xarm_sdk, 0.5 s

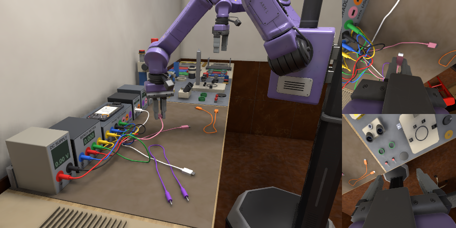R 447 -142 260, 0 0 -100, 0 -100 0, 94. L 436 429 88, -1 0 -100, -68 -73 1, 16. Base. Camera -35 1086 412, 50 -78 -37, -84 -54 0
right.set_servo_cartesian([447.2, -142.1, 260.1, -179.9, 0.1, -0.1])
right.set_gripper_position(846)
left.set_servo_cartesian([435.8, 429.4, 87.9, 179.5, 0.2, -42.9])
left.set_gripper_position(142)
base.move(0.0, 0.0, 0.0)

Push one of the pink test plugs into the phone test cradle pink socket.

right.set_servo_cartesian([446.9, -142.2, 260.2, -179.8, 0.1, -0.1])
left.set_servo_cartesian([526.7, 441.0, 88.0, 180.0, 0.1, 10.1])
left.set_gripper_position(0)
base.move(-0.1, 0.0, 0.0)
